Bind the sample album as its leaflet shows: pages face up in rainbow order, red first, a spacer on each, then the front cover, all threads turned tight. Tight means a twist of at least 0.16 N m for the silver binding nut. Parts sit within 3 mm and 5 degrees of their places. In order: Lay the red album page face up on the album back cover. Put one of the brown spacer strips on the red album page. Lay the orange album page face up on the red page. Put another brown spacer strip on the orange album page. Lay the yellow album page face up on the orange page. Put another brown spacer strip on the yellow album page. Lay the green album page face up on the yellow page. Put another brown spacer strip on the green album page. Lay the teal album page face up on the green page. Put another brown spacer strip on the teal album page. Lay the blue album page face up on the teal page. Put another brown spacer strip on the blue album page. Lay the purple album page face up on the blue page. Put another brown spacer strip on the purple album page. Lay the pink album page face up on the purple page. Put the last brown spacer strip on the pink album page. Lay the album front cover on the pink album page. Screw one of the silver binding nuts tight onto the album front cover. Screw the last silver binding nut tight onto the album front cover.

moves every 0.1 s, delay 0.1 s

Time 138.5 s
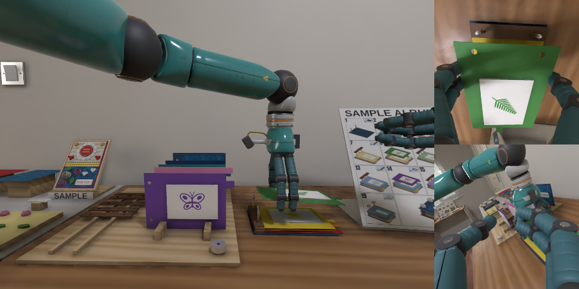C504 R574500334408500539537532587026t500478646i512521646m488521647e593505245 L535537364500600500504500600108t500564646i512440647m488439647e467469334 E536504

R516500493515500493500
R514499494514500494500
R510500495510500495500
R506500497506500497500
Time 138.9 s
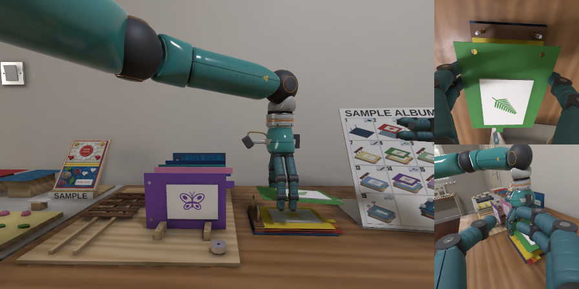C504 R580500331408500539539507592026t500478646i512521646m488521647e595503245 L535537364500600500504500600108t500564646i512440647m488439647e467469334 E536504

R503500499503500499500
hold
R500500500
hold
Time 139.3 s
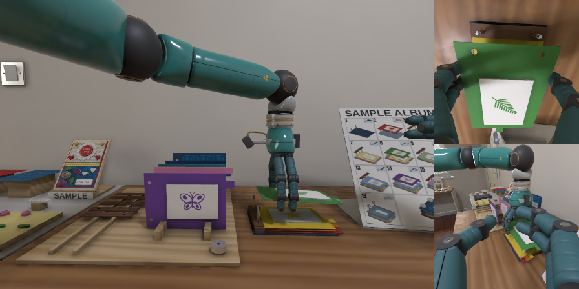C504 R582500330408500539539500592026t500478646i512521646m488521647e596502244 L535537364500600500504500600108t500564646i512440647m488439647e467469334 E536504

hold
L496502500501499498500
L492504500502499497500
L490505501503500496500
L491506500503500496500
